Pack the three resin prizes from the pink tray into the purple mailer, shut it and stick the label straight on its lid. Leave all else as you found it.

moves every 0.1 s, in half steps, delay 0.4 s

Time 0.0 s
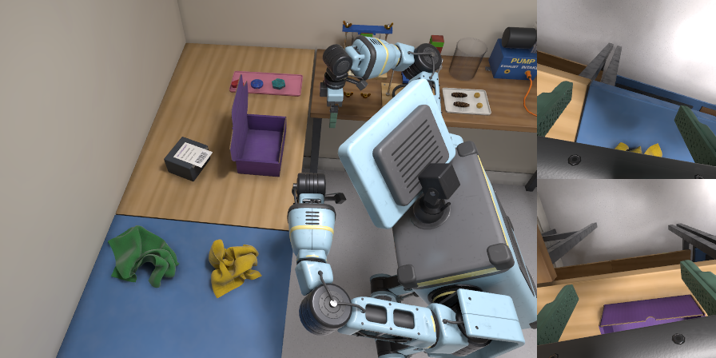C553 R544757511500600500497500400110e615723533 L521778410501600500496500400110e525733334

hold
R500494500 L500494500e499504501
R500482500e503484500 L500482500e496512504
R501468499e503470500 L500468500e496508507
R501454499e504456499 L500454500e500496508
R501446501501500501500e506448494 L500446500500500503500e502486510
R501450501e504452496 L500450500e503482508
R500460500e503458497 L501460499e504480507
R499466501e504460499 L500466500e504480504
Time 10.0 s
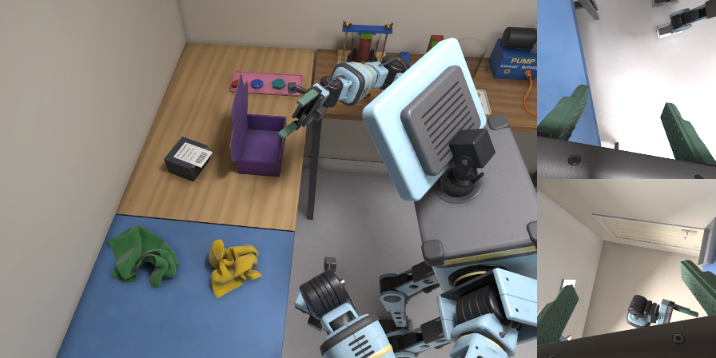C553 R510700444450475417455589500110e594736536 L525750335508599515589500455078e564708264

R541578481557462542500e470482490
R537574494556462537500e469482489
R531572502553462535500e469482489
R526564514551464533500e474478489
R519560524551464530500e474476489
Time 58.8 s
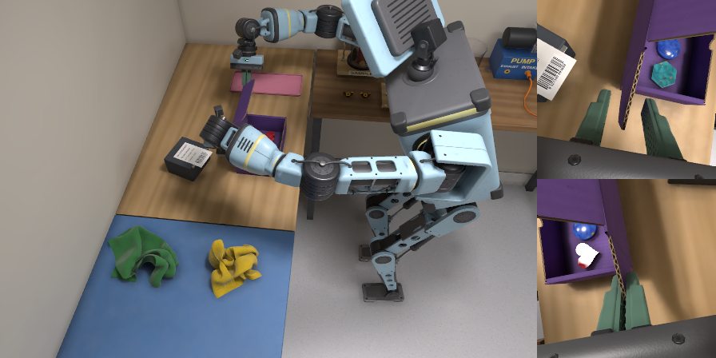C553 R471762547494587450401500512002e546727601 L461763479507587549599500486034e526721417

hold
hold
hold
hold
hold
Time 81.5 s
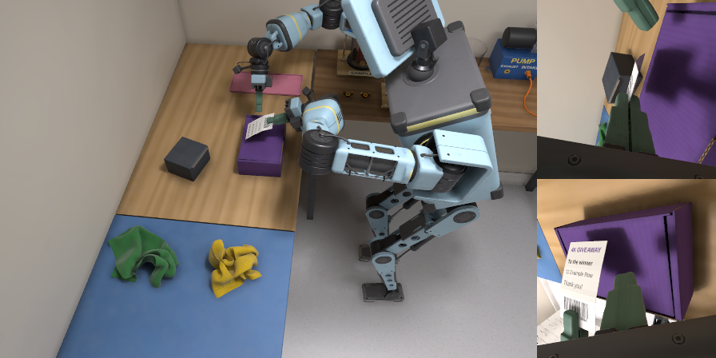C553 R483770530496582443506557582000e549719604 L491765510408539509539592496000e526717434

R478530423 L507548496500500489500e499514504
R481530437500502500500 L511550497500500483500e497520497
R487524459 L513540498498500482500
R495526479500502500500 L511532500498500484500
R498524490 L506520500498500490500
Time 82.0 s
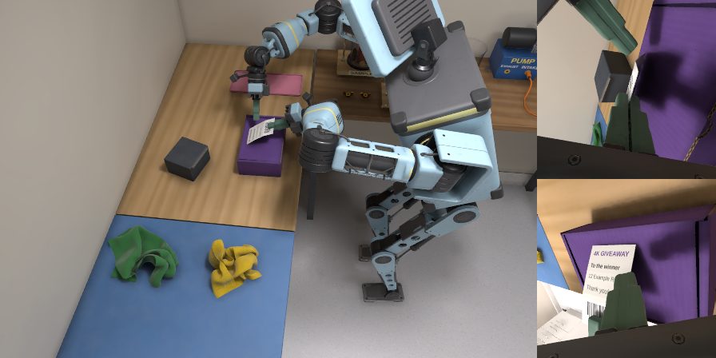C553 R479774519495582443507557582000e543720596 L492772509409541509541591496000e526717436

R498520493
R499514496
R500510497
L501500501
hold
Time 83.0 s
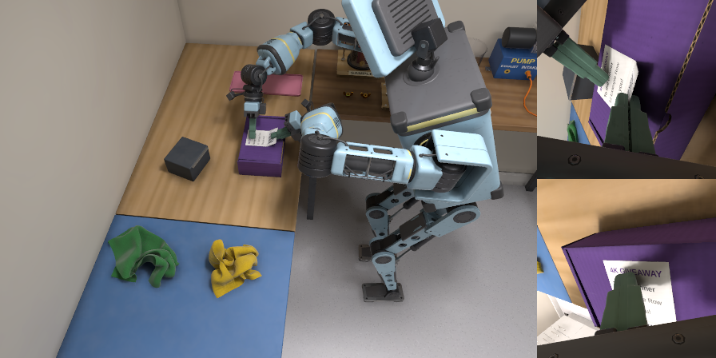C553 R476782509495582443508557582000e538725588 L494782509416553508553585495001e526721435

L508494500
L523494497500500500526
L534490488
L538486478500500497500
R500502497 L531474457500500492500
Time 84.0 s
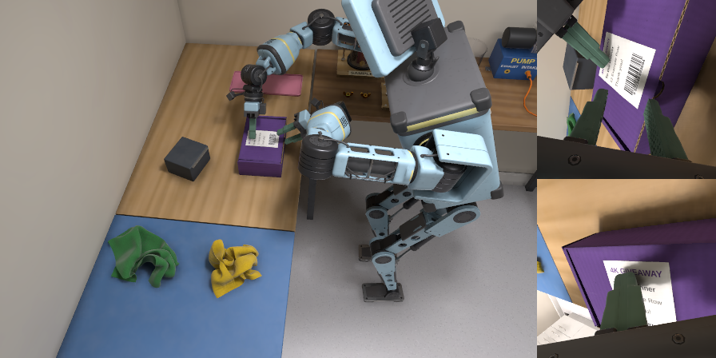C553 R476782508495582443508557582000e538725588 L503777502418557509556582494040e526718431

R524520498e507498513 L500484472500498494500
R508524500e501500501 L500494489500500497500
R501518499e500506500
R500508500e500504500
R503500500
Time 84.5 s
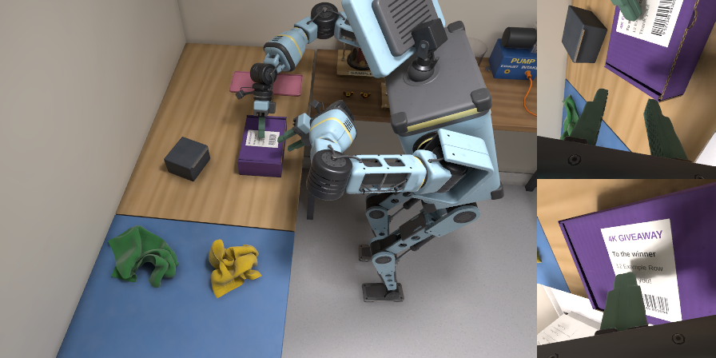C553 R485780508495582443508557582000e541721593 L504765483425566507566575493040e530707407

R506488500
R518478498
R534470497
R540484497
R535506495
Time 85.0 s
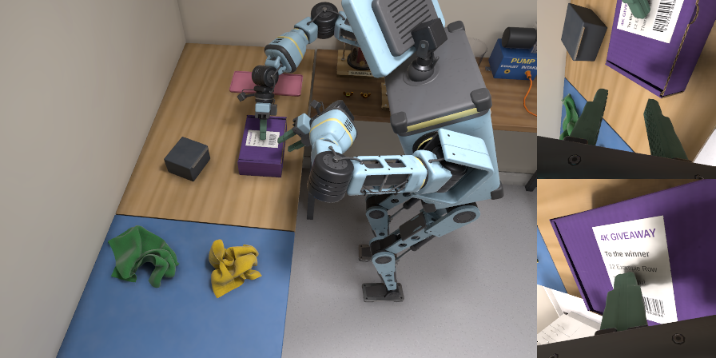C553 R486782507495582443508557582000e541721593 L504765483426567507567574493040e531707405

R524524498
R508530500
R503524500
hold
R500496500
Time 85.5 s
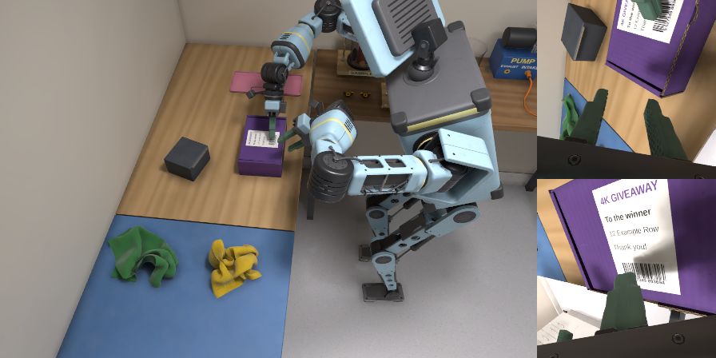C553 R494779507495582443508557582000e544717597 L504765483426567507566574493040e531707406

R500484503500500500540
R502462510
R506440523
R509432539
R513436555
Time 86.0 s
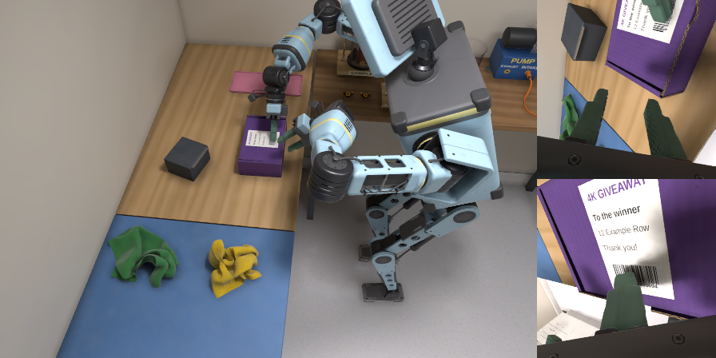C553 R495782507495582443508557582000e544719597 L504765483426567507567574493040e531707406

R515440559
R516444558
R513456546e533482529
R508470532
R504484518
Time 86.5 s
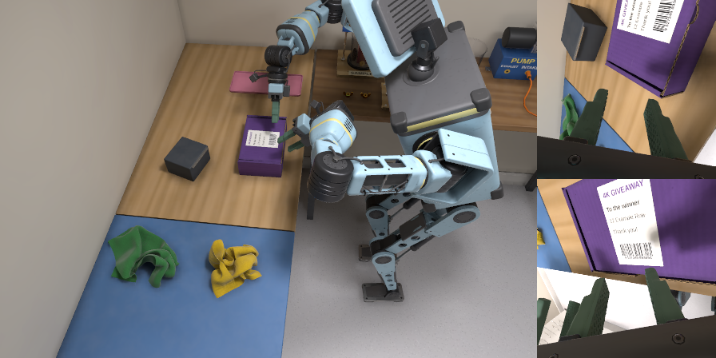C553 R498766517494582443508557582040e550713604 L504765483426567507567574493040e531707406

R502496507
hold
hold
hold
hold
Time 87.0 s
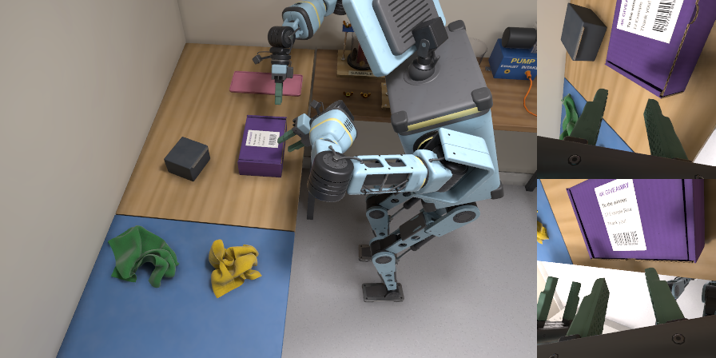C553 R500757526494582443508557582040e558710612 L504765483426567507567574493040e531706406

hold
hold
hold
hold
hold
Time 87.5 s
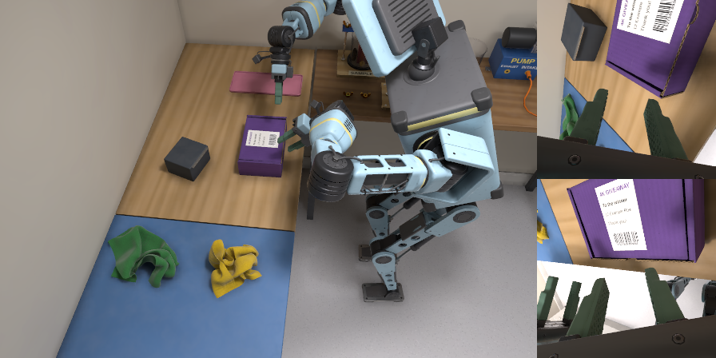C553 R500757526494582443508557582040e558710612 L504765483426567507567574493040e531706406

hold
hold
hold
hold
hold
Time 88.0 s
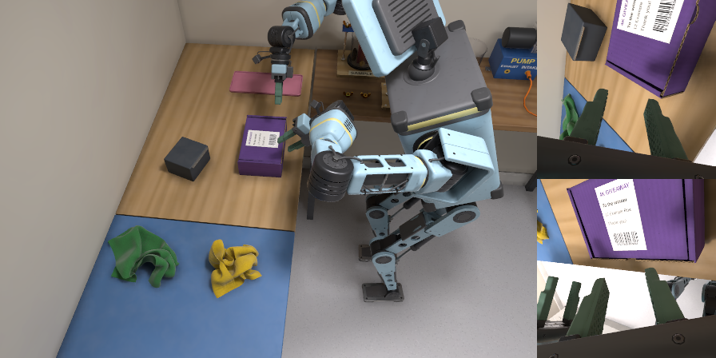C553 R500757526494582443508557582040e558710612 L504765483426567507567574493040e531706406

done
